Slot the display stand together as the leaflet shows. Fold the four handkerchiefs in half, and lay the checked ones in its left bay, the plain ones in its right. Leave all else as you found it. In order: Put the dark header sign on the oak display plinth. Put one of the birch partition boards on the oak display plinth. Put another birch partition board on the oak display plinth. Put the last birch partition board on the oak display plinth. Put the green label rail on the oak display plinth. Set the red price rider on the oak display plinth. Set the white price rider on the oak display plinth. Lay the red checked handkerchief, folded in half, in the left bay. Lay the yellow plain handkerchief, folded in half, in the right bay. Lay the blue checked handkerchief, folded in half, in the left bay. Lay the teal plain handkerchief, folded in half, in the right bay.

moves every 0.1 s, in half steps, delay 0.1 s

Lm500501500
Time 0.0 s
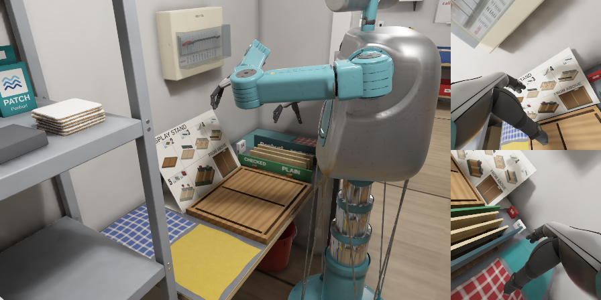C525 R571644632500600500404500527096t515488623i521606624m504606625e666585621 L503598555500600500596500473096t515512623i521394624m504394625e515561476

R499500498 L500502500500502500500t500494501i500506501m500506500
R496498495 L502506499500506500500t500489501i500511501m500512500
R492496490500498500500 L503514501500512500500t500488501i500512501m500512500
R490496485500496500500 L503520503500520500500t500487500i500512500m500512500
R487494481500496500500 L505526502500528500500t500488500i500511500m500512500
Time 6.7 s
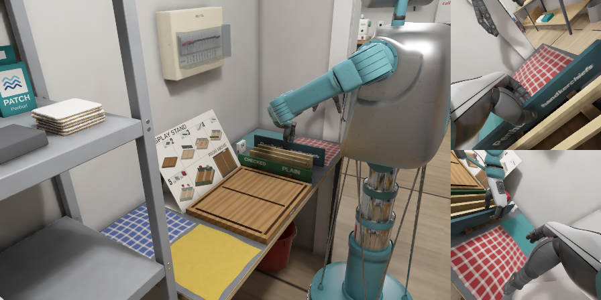C525 R618634637500600500408500540096t515488623i521606624m504606625e712596630 L569666613500600500444500417024t515473624i521434625m504433626e550593528

Lt500495500i500504500m500506500
Lt500496500i500504500m500505500
Lt500496500i500504500m500505500
Lt500496500i500505500m500505500
Lt500496500i500505500m500505500
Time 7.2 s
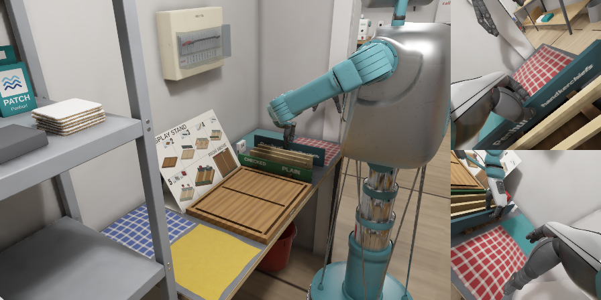C525 R618634637500600500408500540096t515488623i521606624m504606625e712596630 L569665613500600500444500417009t515466624i521440625m504443625e550593528

Lt500501500i500505500m499500500
Lt500501500i500505500m500499500
Lt500497499i500501500m500502499
Lt501485496i500506497m501506498
Lt503474490i499512494m501509496
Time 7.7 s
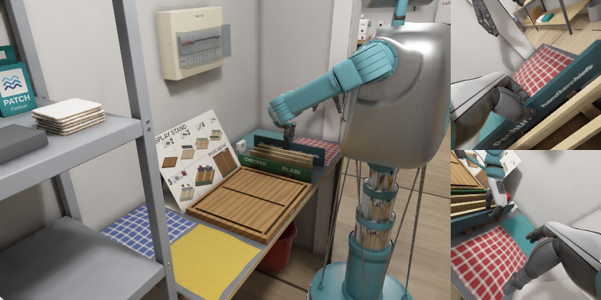C525 R618634637500600500408500540096t515488623i521606624m504606625e712596630 L569665613500600500444500417007t515466625i521445626m504444625e550593528

Lt504469486i498518491m501511495
hold
L500500500m500511494
hold
Li503518492
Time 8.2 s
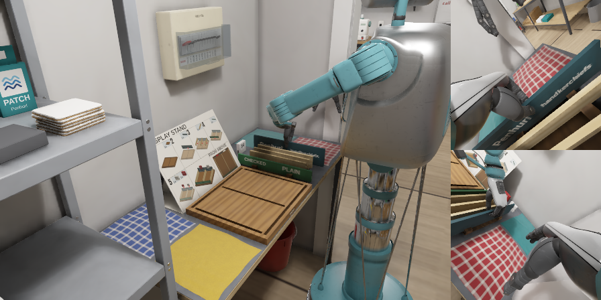C525 R618634637500600500408500540096t515488623i521606624m504606625e712596630 L569666613500600500444500417003t514463624i517445625m505445625e550593528

hold
hold
hold
L500494500
L500486500
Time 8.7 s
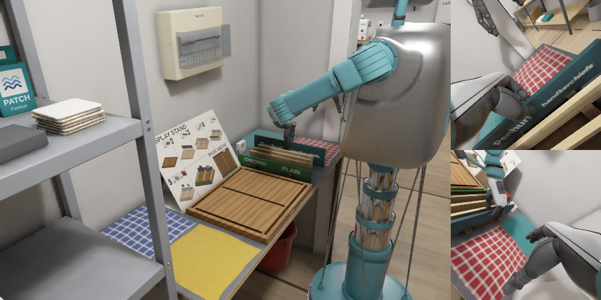C525 R618634637500600500408500540096t515488623i521606624m504606625e712596630 L569665613500600500444500417003t516463624i522445625m505445625e549593528

L500474500t502472487i498517492e485482499
L500462500
L498444501
L497436499i502518491
L493432492500498500500
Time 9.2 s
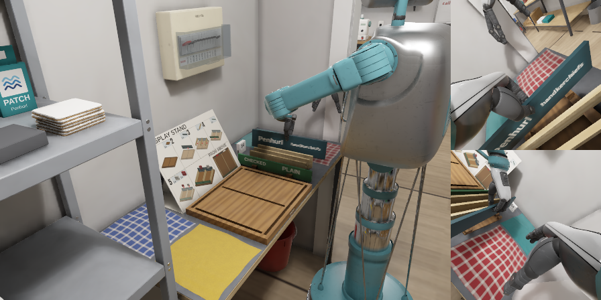C525 R618634637500600500408500540096t515488623i521606624m504606625e712596630 L568654613500600500444500417003t516463624i517445625m505446625e544586526

L487438483499494498500
L479460474499486498500
L472484464500478500500e467482457
L465494458500474500500t501472487i503519491
L463498452498472501500
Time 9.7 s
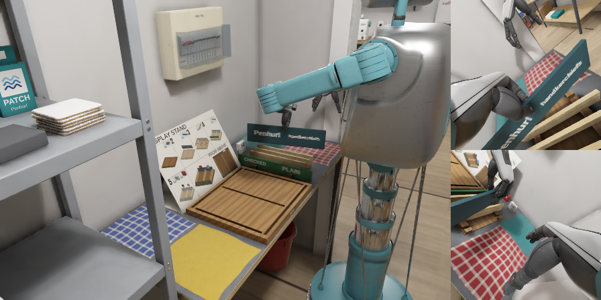C525 R618634637500600500408500540096t515488623i521606624m504606625e712596630 L562645605500600500457500410003t516463624i517445624m505446625e535581516

L462500450498472501500
L462500450499474498500
L460498451499474498500
L460498449500472500500
L460498451500472500500
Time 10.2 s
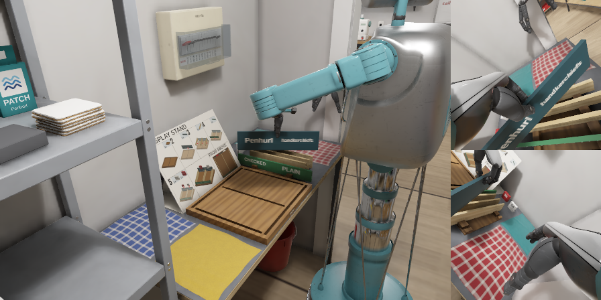C525 R618634637500600500408500540096t515488623i521606624m504606625e712596630 L551645592500600500482500402003t515463624i517445624m505446625e530581500

L460500451500474500500t500472487i503520491
L461500453498474501500
L461498453498472501500
L460500455500472500500t499472487i500518492e497494452
L459502458500474500500t500472487i499516493m500512494
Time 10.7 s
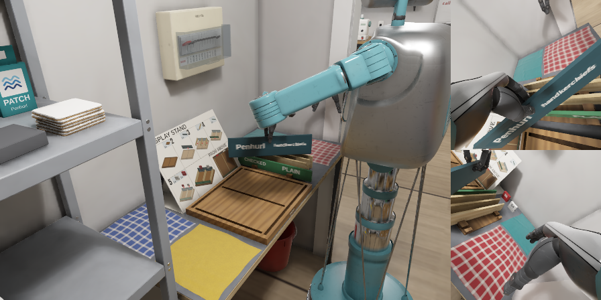C525 R618634637500600500408500540096t515488623i521606624m504606625e712596630 L541645579500600500507500400003t514463624i522446625m505444625e529581485

L457502460500474500500
L457502460500474500500i497514494
L453502460500472500500t503472488i498515493
L449504459498472501500
L446506463498474501500t503473488i500517492
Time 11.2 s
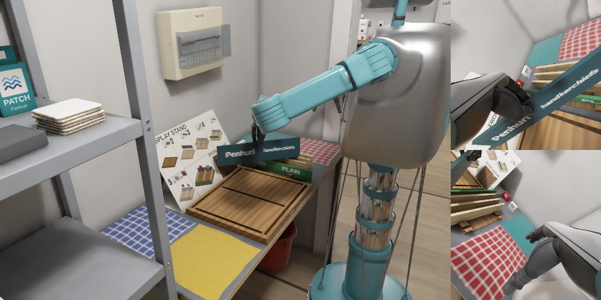C525 R618634637500600500408500540096t515488623i521606624m504606625e712596630 L528646568500600500532500405003t513463624i519445625m504444625e530580474

L446506465501474502500i501518492
L445506467501472502500
L443508468500472500500t503472487i498515493
L444508470500474500500t504472487i497513494
L442508470501474502500
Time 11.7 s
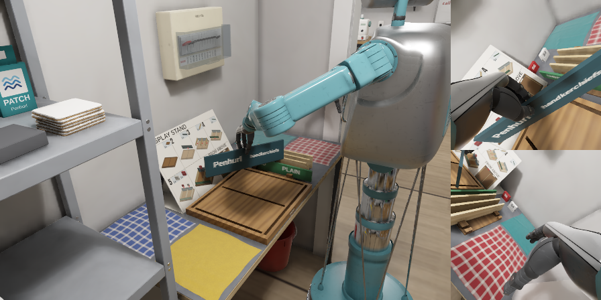C525 R618634637500600500408500540096t515488623i521606624m504606625e712596630 L513648559500600500555500416003t513463624i522446625m504444626e532580468

L443508472501472502500e500494494
L443508472500472500500i499516493
L441508473501474502500
L443508474501474502500
L453508477498474501500
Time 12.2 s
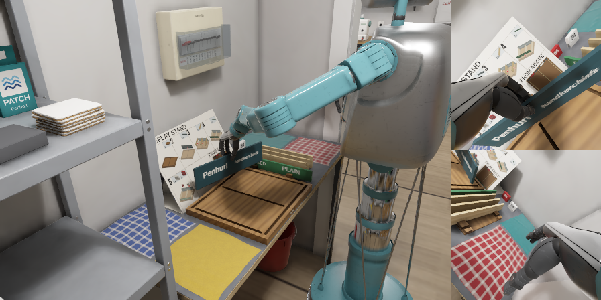C525 R618634637500600500408500540096t515488623i521606624m504606625e712596630 L497650552499600501574501433003t513463624i522445625m504444626e532580467

L463510482498476501500
L467516487501484502500
L471522490501492502500t505472487i498515493m500513493
L481526494500496500500
L490526502
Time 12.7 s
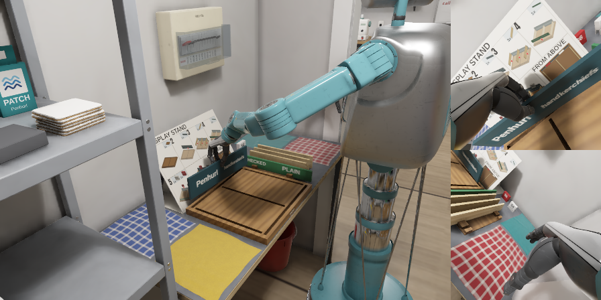C525 R618634637500600500408500540096t515488623i521606624m504606625e712596630 L489655548499600500582501443003t514463624i523445625m503444625e532582469

L497520503m502511495
L499512503
hold
Lm501513494
hold
